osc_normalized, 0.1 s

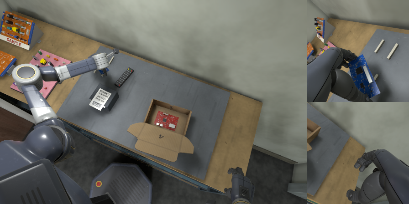R 482 -288 1134, 12 6 -99, 90 42 14, 52, tips 15 13 125, 24 80 125, 7 80 125, -10 41 66, -22 39 60. L 438 576 975, 0 2 -100, -2 -100 -2, 96, tips 15 10 124, 21 -104 125, 4 -101 126, -12 -96 122, -27 -96 106. Base. Camera 260 -92 1949, 25 28 -93, 75 -66 0

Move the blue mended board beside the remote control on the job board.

[0.002, -0.001, -0.001, 0.000, 0.000, 0.000, -0.08, 0.000, 0.000, 0.000, 0.000, 0.000, 0.000, 0.000, 0.000, 0.000, 0.000, 0.000, 0.000, 0.000, 0.000, 0.000, 0.015, -0.057, 0.035, -0.002, -0.009, -0.110, -0.72, 0.000, 0.000, 0.000, 0.000, 0.000, 0.000, 0.000, 0.000, 0.000, 0.000, 0.000, 0.000, 0.000, 0.000, 0.000, 0.000, 0.000, 0.000]
